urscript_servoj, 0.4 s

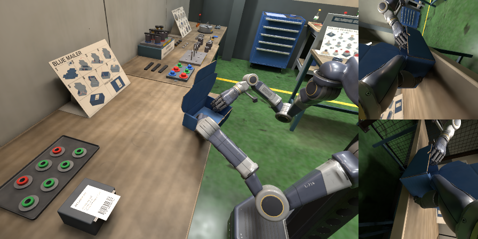R joints 75 36 -59 106 69 -75 -78, 498 -272 870, 57 -7 -82, 31 94 14, 11, tips 16 44 123, 21 68 124, 4 72 124, -12 70 121, -28 85 110. L joints 16 55 -51 69 82 -67 -93, 581 -42 877, 50 -34 -80, 40 91 -14, 7, tips 14 -44 124, 20 -64 124, 4 -67 124, -13 -67 122, -28 -69 109. Torso joints 495. Base. Camera 549 683 1481, 13 -78 -61, -97 -22 8
servoj([1.3071, 0.6223, -1.0292, 1.8433, 1.1967, -1.3168, -1.3583]) # right
rq_move(225) # right
set_thumb([0.016, 0.044, 0.123]) # right
set_index([0.021, 0.068, 0.124]) # right
set_middle([0.004, 0.072, 0.124]) # right
set_ring([-0.012, 0.070, 0.121]) # right
set_little([-0.028, 0.085, 0.110]) # right
servoj([0.2828, 0.9685, -0.8863, 1.2122, 1.4378, -1.1685, -1.6282]) # left
rq_move(237) # left
set_thumb([0.014, -0.044, 0.124]) # left
set_index([0.020, -0.064, 0.124]) # left
set_middle([0.004, -0.067, 0.124]) # left
set_ring([-0.013, -0.067, 0.122]) # left
set_little([-0.028, -0.069, 0.109]) # left
set_torso([0.495])
set_base([0.000, 0.000, 0.0000])

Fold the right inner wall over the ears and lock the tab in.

servoj([1.3056, 0.6105, -1.0318, 1.8551, 1.1964, -1.3019, -1.3928]) # right
rq_move(255) # right
set_thumb([0.017, 0.055, 0.119]) # right
set_index([0.021, 0.067, 0.124]) # right
set_little([-0.028, 0.084, 0.110]) # right
servoj([0.2730, 0.9642, -0.8879, 1.2018, 1.4418, -1.1611, -1.6405]) # left
rq_move(255) # left
set_thumb([0.018, -0.060, 0.118]) # left
set_index([0.020, -0.063, 0.123]) # left
set_ring([-0.013, -0.065, 0.121]) # left
set_little([-0.028, -0.068, 0.109]) # left
set_torso([0.494])
set_base([0.000, 0.000, -0.0003])
